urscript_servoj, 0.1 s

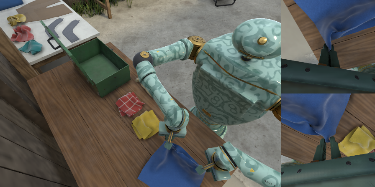R joints 111 15 -100 98 -112 98 7, 466 -14 133, 0 0 -100, 70 -71 0, 13. L joints 103 49 -94 123 124 -106 75, 424 189 115, -1 1 -100, -54 -84 0, 2. Torso joints 255. Base. Camera 729 122 863, -36 -47 -81, -78 62 -2
servoj([1.9322, 0.2565, -1.7368, 1.7097, -1.9544, 1.7087, 0.1286]) # right
rq_move(225) # right
servoj([1.8057, 0.8491, -1.6471, 2.1407, 2.1581, -1.8473, 1.3092]) # left
rq_move(250) # left
set_torso([0.255])
set_base([0.000, 0.000, 0.0000])

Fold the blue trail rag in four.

servoj([1.9998, 0.2736, -1.7107, 1.7122, -1.9071, 1.7642, 0.0845]) # right
rq_move(240) # right
servoj([1.8866, 0.8447, -1.6235, 2.0894, 2.2810, -1.9149, 1.2285]) # left
rq_move(255) # left
